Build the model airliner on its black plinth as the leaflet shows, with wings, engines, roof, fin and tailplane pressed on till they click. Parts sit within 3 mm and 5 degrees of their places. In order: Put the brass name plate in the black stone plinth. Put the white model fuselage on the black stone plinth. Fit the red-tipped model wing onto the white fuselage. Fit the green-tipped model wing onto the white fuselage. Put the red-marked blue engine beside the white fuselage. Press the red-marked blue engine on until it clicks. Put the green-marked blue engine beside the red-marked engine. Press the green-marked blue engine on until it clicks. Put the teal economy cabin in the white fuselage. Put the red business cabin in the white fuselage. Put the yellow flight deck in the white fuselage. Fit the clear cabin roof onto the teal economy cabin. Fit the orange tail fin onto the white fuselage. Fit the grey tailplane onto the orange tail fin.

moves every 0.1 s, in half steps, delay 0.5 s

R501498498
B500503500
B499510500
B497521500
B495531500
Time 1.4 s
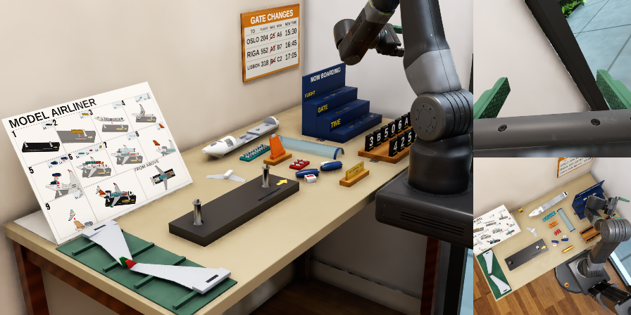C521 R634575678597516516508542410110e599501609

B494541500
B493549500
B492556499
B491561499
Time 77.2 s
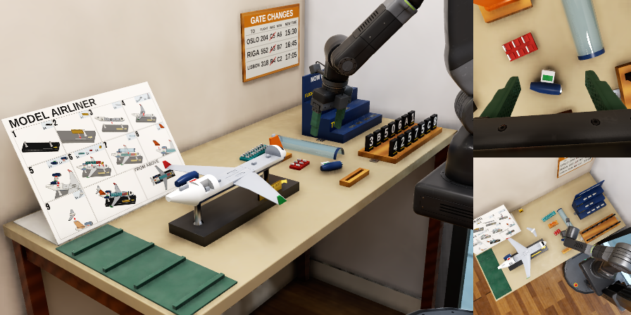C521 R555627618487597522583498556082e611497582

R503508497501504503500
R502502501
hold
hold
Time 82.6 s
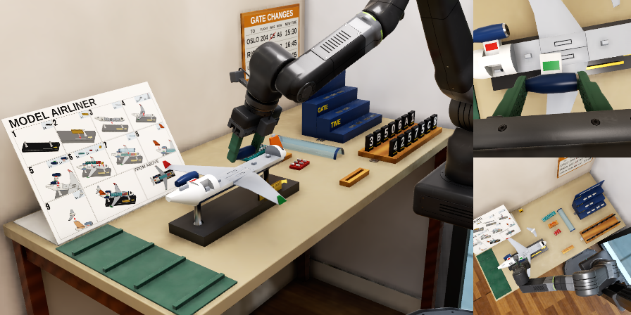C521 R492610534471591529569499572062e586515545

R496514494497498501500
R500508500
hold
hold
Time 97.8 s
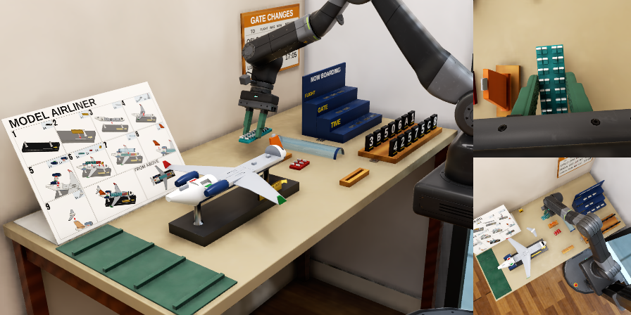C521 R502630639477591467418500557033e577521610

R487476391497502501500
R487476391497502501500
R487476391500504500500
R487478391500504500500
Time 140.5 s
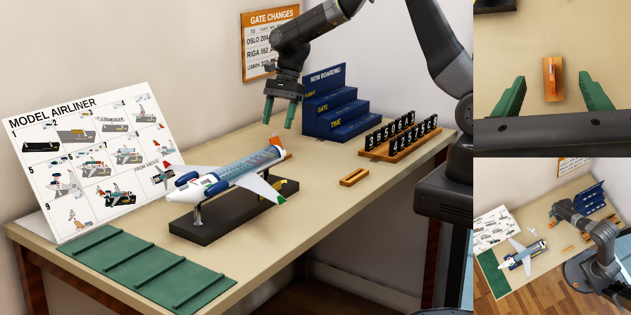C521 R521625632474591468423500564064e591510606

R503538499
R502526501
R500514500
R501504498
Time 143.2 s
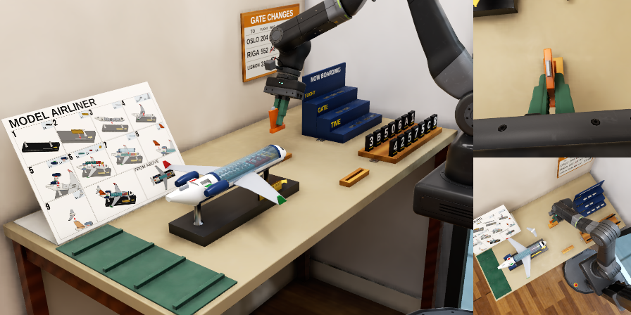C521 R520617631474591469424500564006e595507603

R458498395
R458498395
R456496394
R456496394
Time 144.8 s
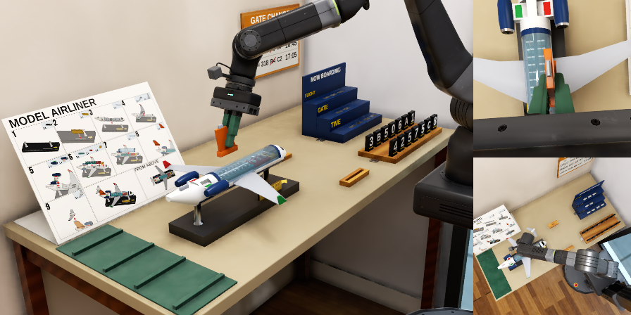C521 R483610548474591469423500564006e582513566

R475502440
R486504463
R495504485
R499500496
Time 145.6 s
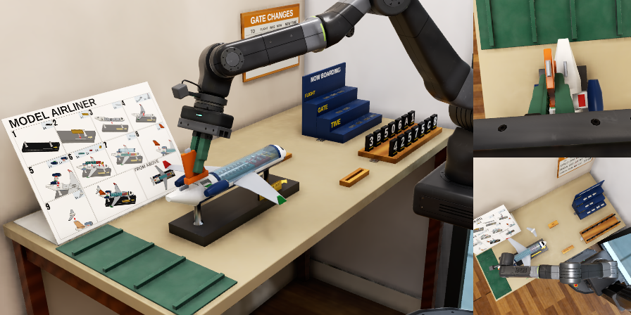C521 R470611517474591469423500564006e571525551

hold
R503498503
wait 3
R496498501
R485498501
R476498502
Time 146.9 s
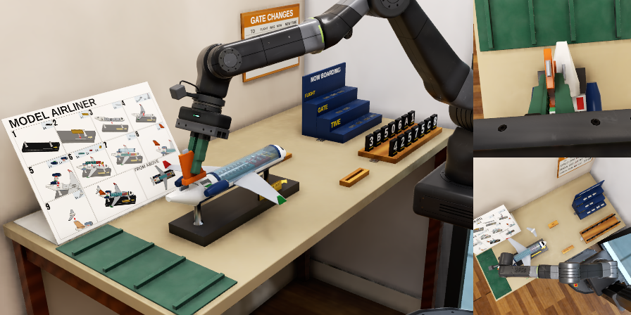C521 R467611517474591469423500564006e569527551

R502510501
R502510501
R502510501
R502506501
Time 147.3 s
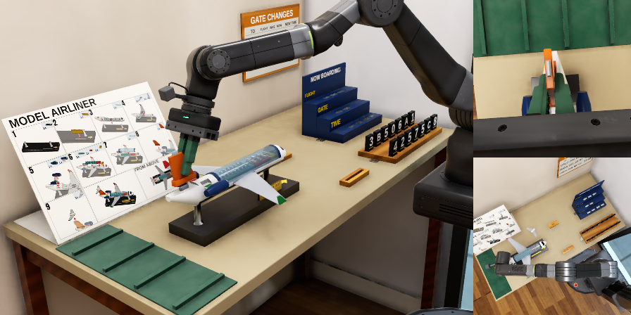C521 R463612517474591469423500564006e566530550

R502502501
hold
hold
hold
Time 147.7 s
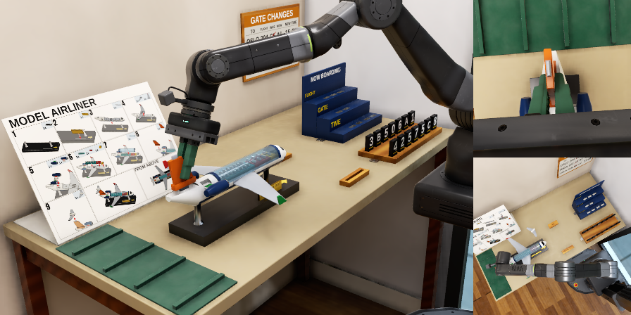C521 R463615517474591469423500564006e566531550

R504502499
R504506499
R504512501
R502516501
R502522501
R502526501
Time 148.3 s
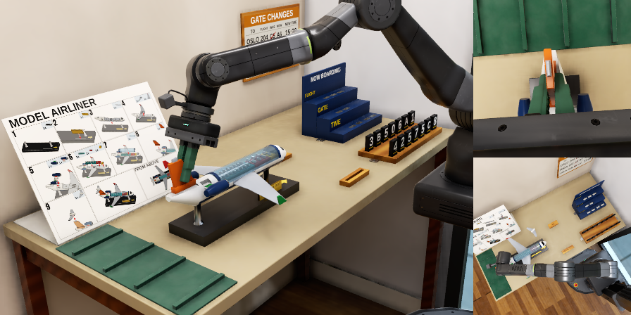C521 R463616517474591469423500564006e566531550

hold
hold
R504516501
R504508501
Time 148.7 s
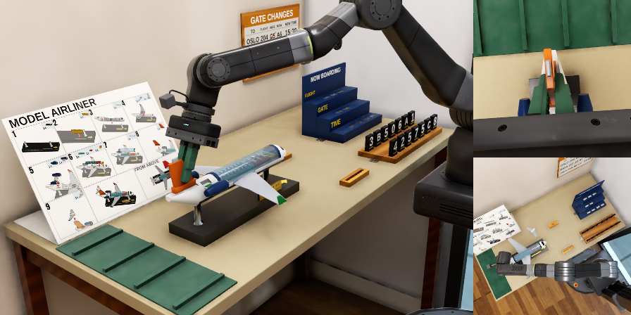C521 R463616517473591468423500564006e565532550

R504502501
R504498501
hold
hold
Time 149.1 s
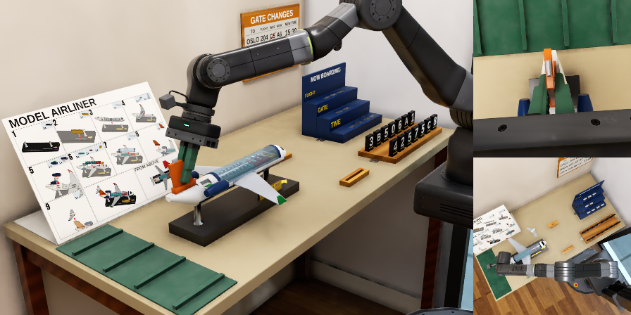C521 R463616517474591469423500564006e565532550

R504498501500500500528
hold
hold
hold
hold
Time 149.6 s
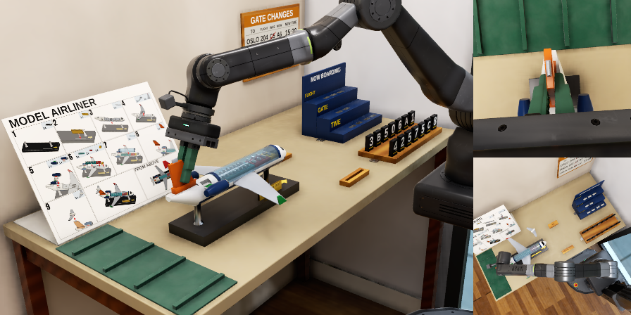C521 R463616517474591469423500564006e566531550

hold
hold
hold
R502490501
R502478501
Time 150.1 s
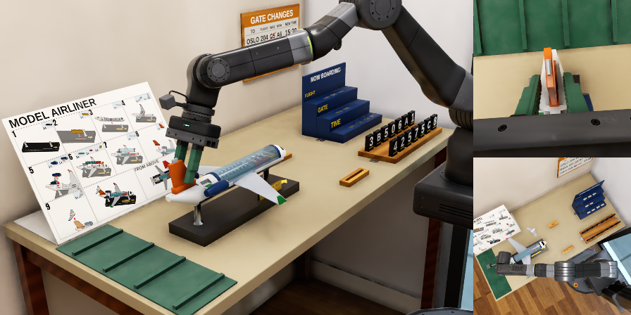C521 R463616517474591469423500564034e566531550

R502454501
R503430499
R503414503
R505410508500498500500
R509430522500496500500
R512464543500494500500
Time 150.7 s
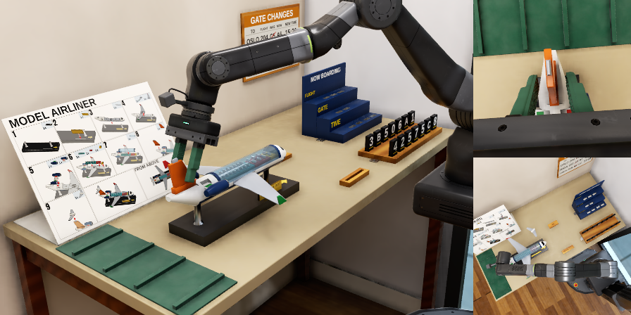C521 R463613517474591469423500564034e567530550

R516500566498494499500
R523530583498492499500
R524544592499490502500
R525552594499490502500
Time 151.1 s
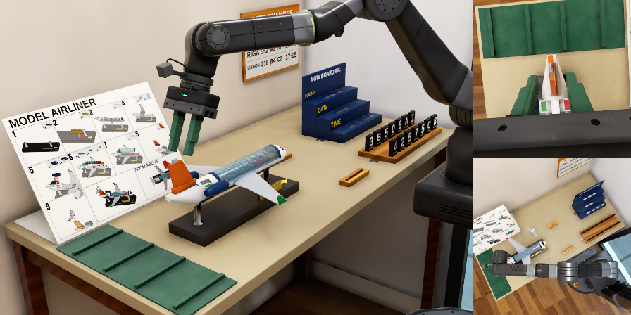C521 R463596519474591469423500564034e570526552

R527552595499490502500
R527552595497490501500
R525550594498490499500
R525550594500490500500
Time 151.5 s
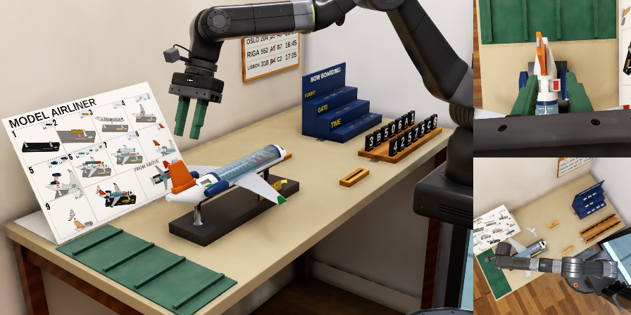C521 R467598533476591466420501559034e572521561

R525552594499488502500
R527552595499490502500
R527552595500490500500
R525550594500490500500
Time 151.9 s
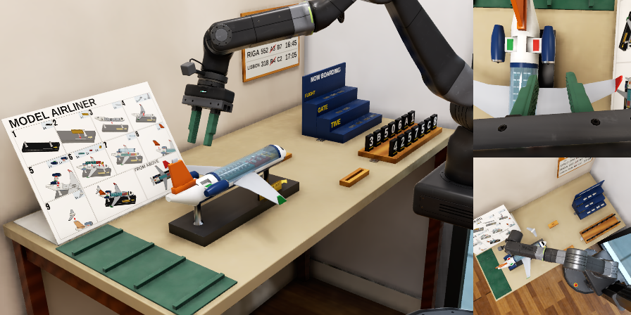C521 R472609553477590463415500553034e572520571

R525550594499490502500
R525550594497490501500
R525548588498490499500
R521546576500492500500
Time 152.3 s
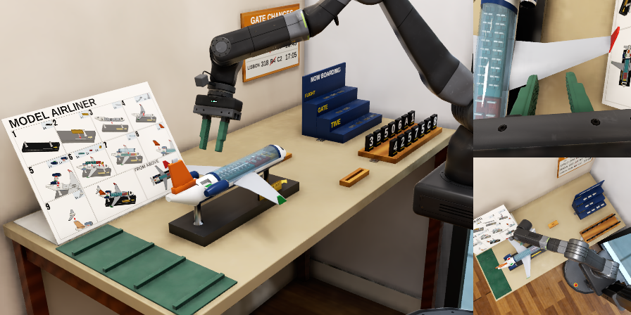C521 R477620573479590461412500547034e569522581

R516534555500494500500
R511522534
R505510515
R504504506
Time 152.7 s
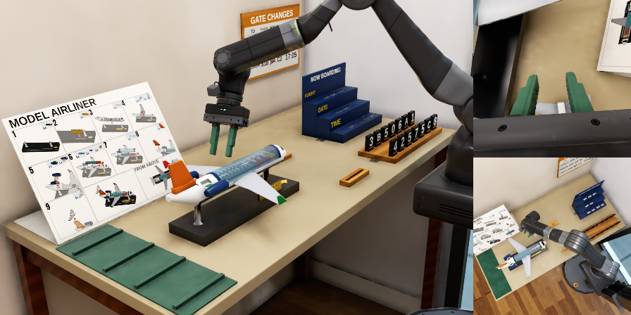C521 R482631594482589458408500540034e566527592

hold
hold
hold
R501504498
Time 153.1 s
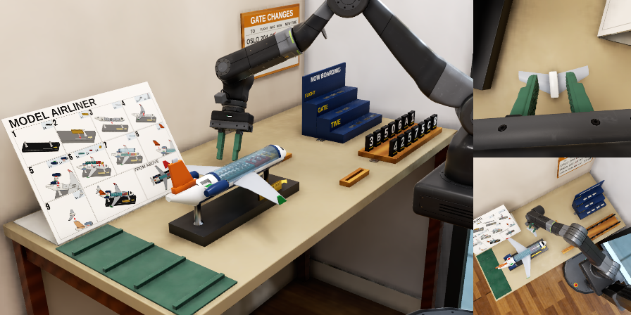C521 R485638604484589457407500536034e564531598

R501514498
R501524498
R503532499
R503532499
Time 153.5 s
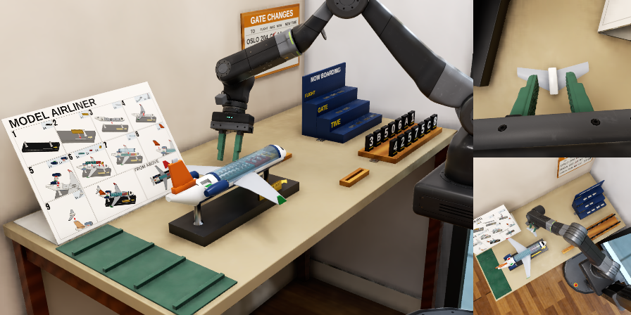C521 R485639604484589458407500536034e564531598

R503528499
R503516499
R503508499
hold
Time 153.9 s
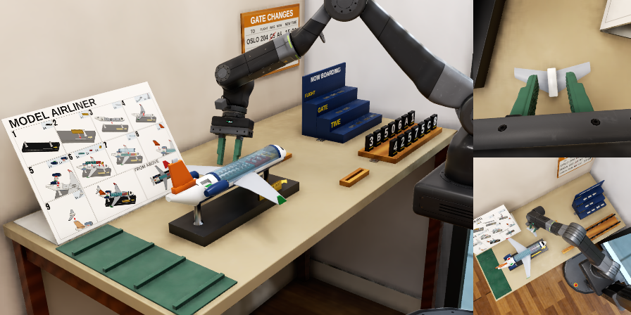C521 R485644604484589458407500536034e562533598

hold
hold
R502498501499500502466
hold
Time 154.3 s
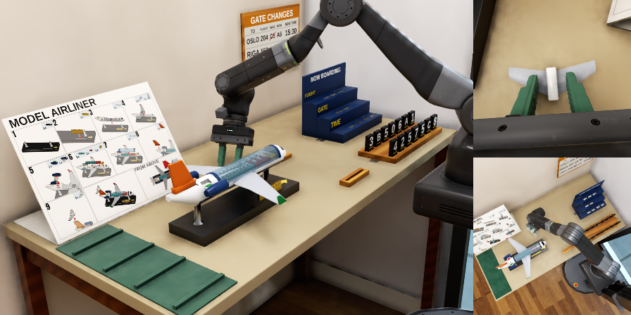C521 R485648604484589458407500536034e560536598

hold
hold
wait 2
R504492501
R504480501
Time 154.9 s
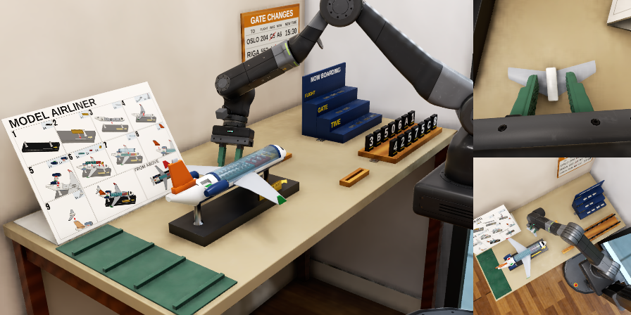C521 R485648604483589457407500536031e560536598

R503460499
R503438499
R500422494
R496416482500502500500
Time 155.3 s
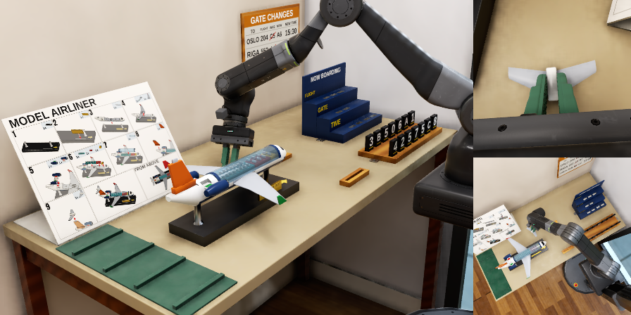C521 R485648604483589457407500536012e560535598

R490424462500504500500
R485436441500506500500
R479448422500508500500
R475454412500510500500
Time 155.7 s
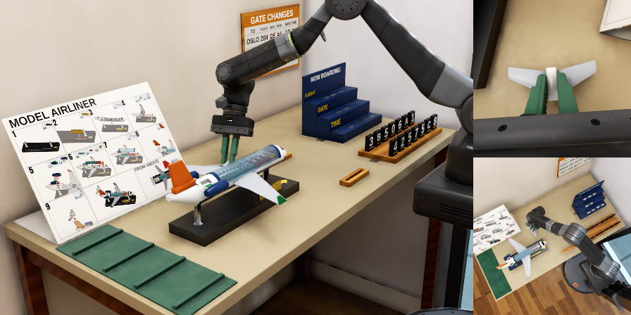C521 R485637603483589457407500536012e565530597

R474456408500510500500
R474458408500510500500
R474458408499510502500
R474458408499510502500
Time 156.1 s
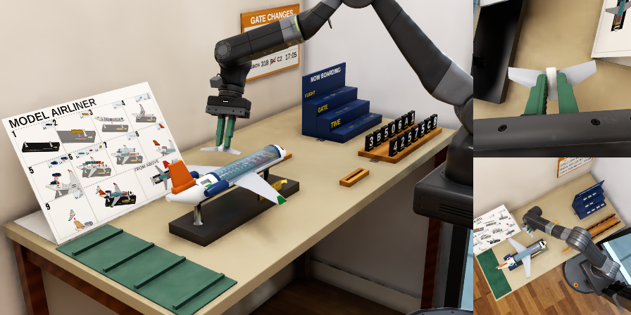C521 R481623592482589458409500540012e569523590

R474456408500510500500
R474456408500512500500
R474458408499512502500
R477458406499510502500
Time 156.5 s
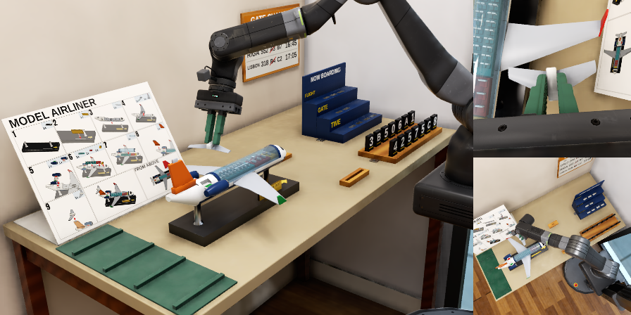C521 R475614572479589460412500547012e571521579

R477458406500510500500
R474458408498510499500
R475460410497510501500
R478466415499510502500
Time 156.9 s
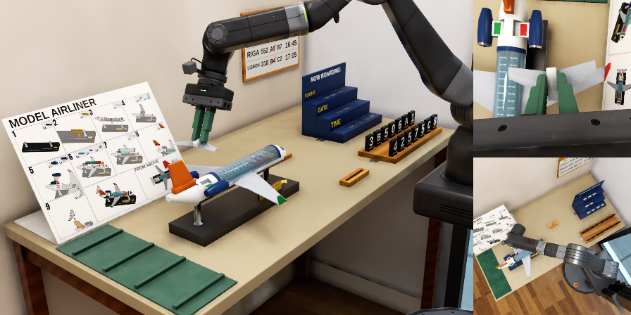C521 R469605552475589462416500554012e571521569

R481478429499508502500
R486494450
R493506472500504500500
R500510487500502500500
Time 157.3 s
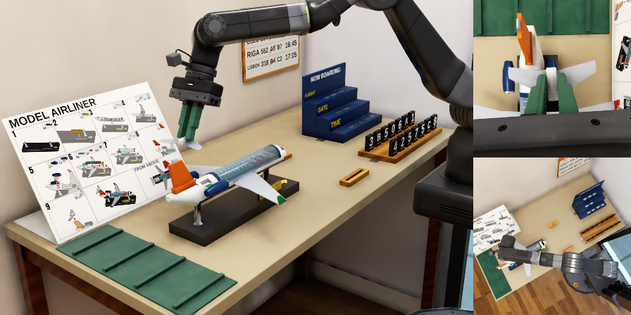C521 R463597532473589464420500560012e570524560

R501510496
hold
hold
hold
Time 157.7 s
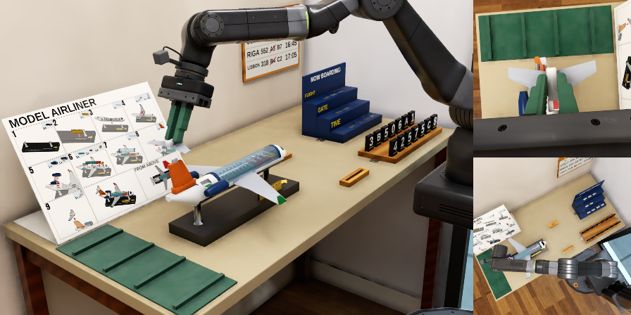C521 R459595521471589465423500564012e568528554

R505496493
R506498485
R507498475
R507498470
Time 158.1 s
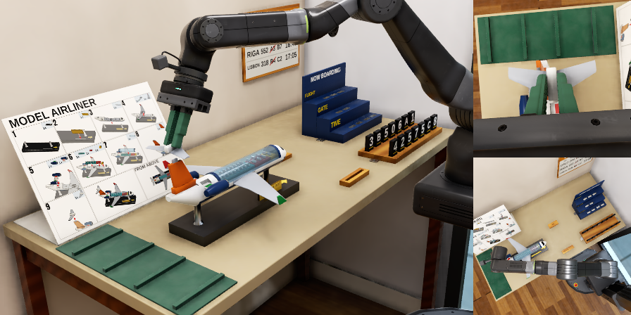C521 R459597520471589465423500564012e567528553

R507500475
R505504487499500502500
R504506495
R503506499
R502510501
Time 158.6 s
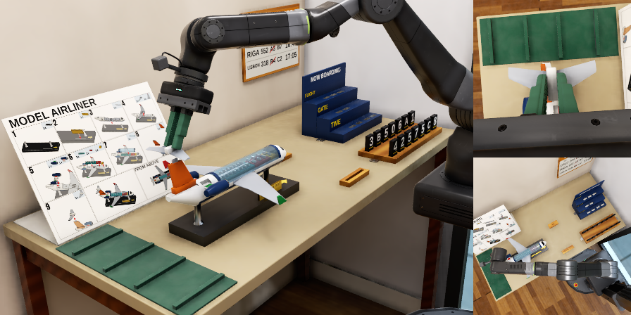C521 R459597516471589465423500564012e568529551

R504512501
R504510501
R504508501
hold
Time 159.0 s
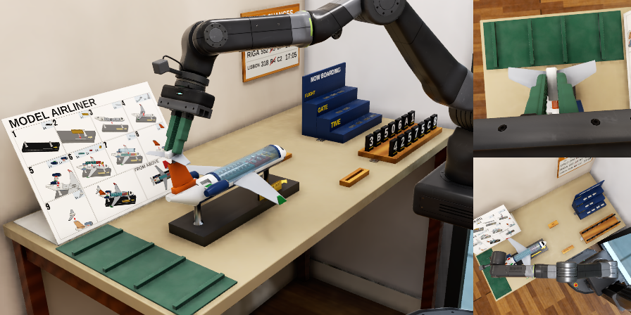C521 R460598514470589465423500564012e568529550

hold
hold
R504502501
R504506501
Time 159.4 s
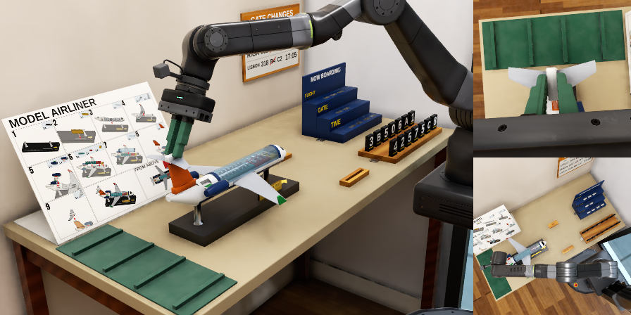C521 R460600513470589465423500564012e568529550

R504510501
R505514504
R505518504
R505520504
R505522504
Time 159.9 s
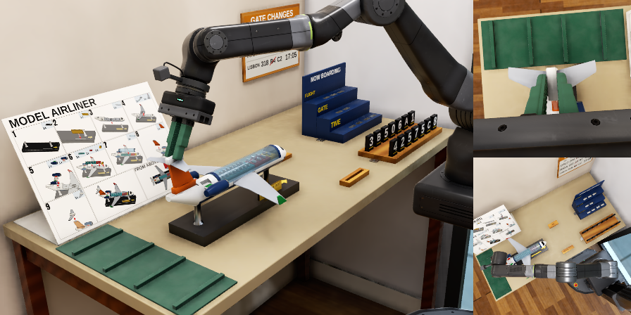C521 R460601513470589465423500564012e567529550

R505518504
R505514504
R506508502
R504502501
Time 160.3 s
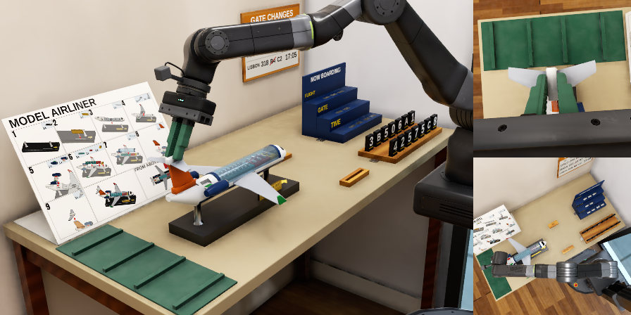C521 R460601513469588464423499564012e568529550

R504500501
hold
hold
R504498501
hold
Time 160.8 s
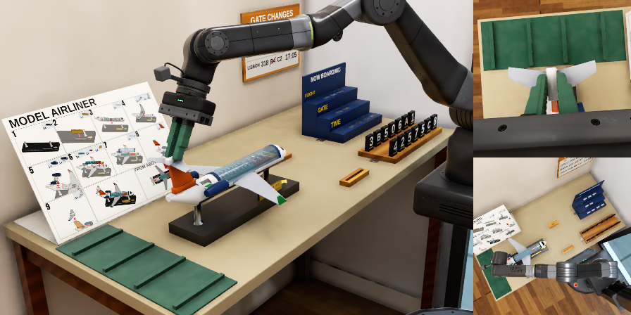C521 R460601513470588465423499564012e567529550

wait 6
R502498501500500500540
R502498501500500500540
R502498501500500500540
R502498501500500500533
hold
hold
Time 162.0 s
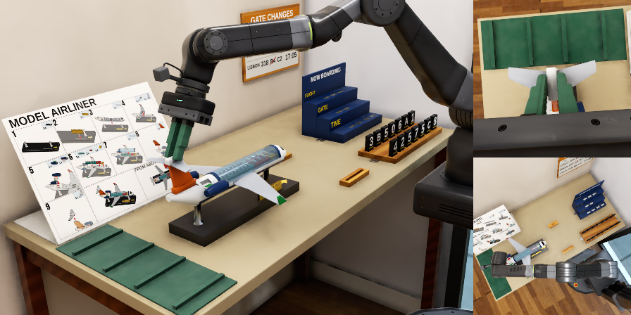C521 R460601513470589465423500564012e567530550

hold
hold
R504496499
R504490501
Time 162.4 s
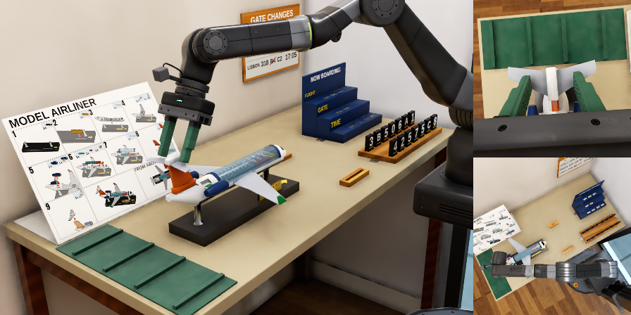C521 R460602513471589465423500564052e567530550

R504480501
R503464503
R508452503
R519450505
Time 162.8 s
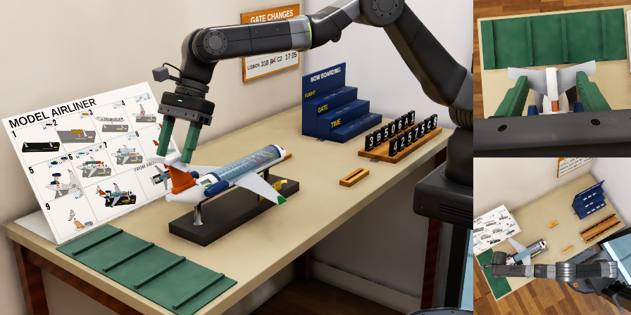C521 R460602513471589465423500564060e567530550

R535456509
R557466514
R573472520
R584476522
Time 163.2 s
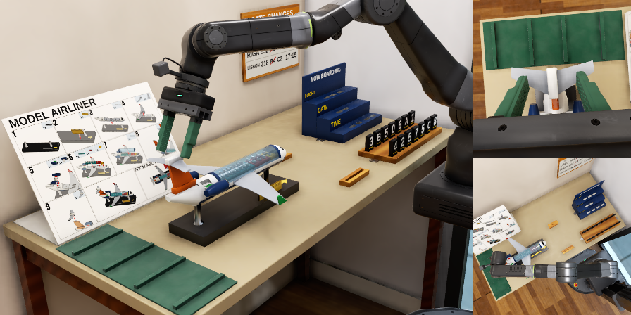C521 R460596514471589465423500564060e569528550

R584478522
R580480521
R572482520
R554486516
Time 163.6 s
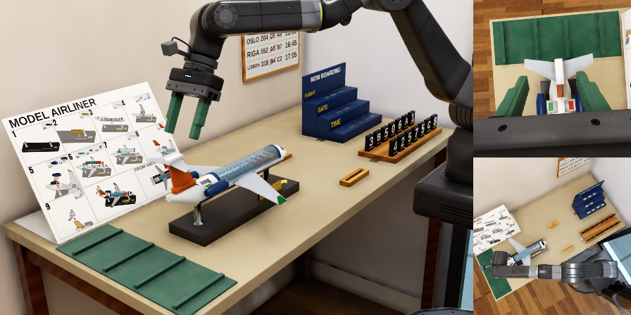C521 R469588516471589465423500564060e579518554

R534492511
hold
R506498502
hold
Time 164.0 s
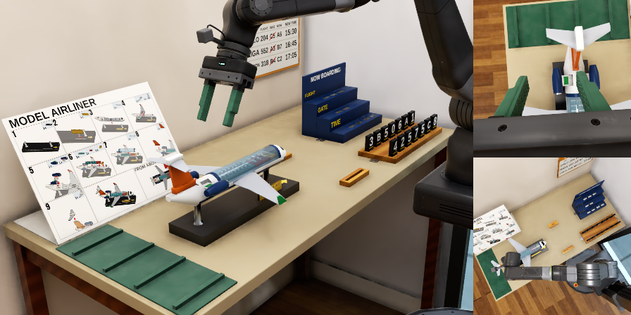C521 R485584520470589465423500564060e593507558

hold
hold
hold
hold
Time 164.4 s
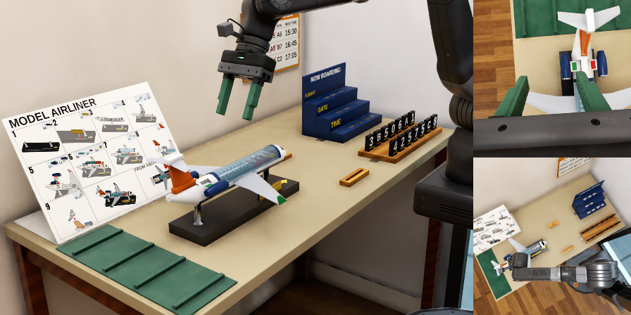C521 R491583522470589465423500564060e597505560

hold
hold
hold
hold
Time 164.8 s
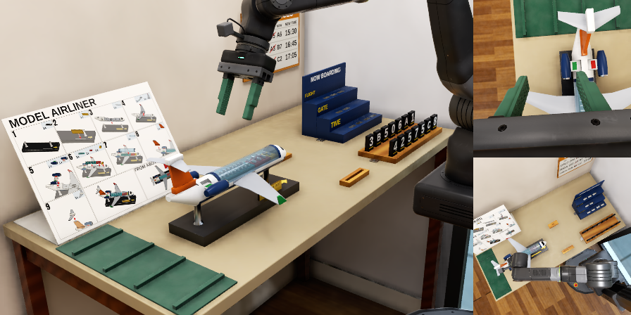C521 R491583522471589465423500564060e597505560

hold
hold
hold
